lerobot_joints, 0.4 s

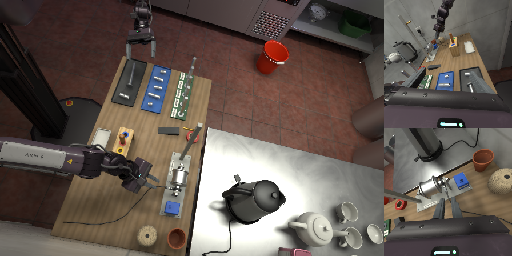R joints 11 61 -37 81 -14 -19 -85, 567 -458 130, 68 -8 -73, -36 -90 -24, 15. L joints 7 33 -18 81 -70 17 154, 431 92 183, 12 -94 -33, -90 4 -43, 110. Torso joints 915. Base. Camera 532 -642 1005, 17 44 -88, 98 5 21
{"right_j1.pos": 10.9, "right_j2.pos": 61.1, "right_j3.pos": -37.2, "right_j4.pos": 80.6, "right_j5.pos": -14.5, "right_j6.pos": -19.4, "right_j7.pos": -84.7, "right_grip.pos": 14, "left_j1.pos": 6.9, "left_j2.pos": 33.3, "left_j3.pos": -18.1, "left_j4.pos": 81.0, "left_j5.pos": -69.5, "left_j6.pos": 16.6, "left_j7.pos": 153.9, "left_grip.pos": 100, "t1.pos": 915.1, "forward.pos": 0.0, "left.pos": 0.0, "turn_left.pos": 0.0}

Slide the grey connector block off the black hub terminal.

{"right_j1.pos": 18.8, "right_j2.pos": 58.2, "right_j3.pos": -44.6, "right_j4.pos": 73.6, "right_j5.pos": -15.4, "right_j6.pos": -17.1, "right_j7.pos": -104.3, "right_grip.pos": 14, "left_j1.pos": 6.8, "left_j2.pos": 33.4, "left_j3.pos": -18.1, "left_j4.pos": 81.1, "left_j5.pos": -69.5, "left_j6.pos": 16.7, "left_j7.pos": 153.9, "left_grip.pos": 100, "t1.pos": 915.2, "forward.pos": 0.1, "left.pos": -0.1, "turn_left.pos": 0.0}
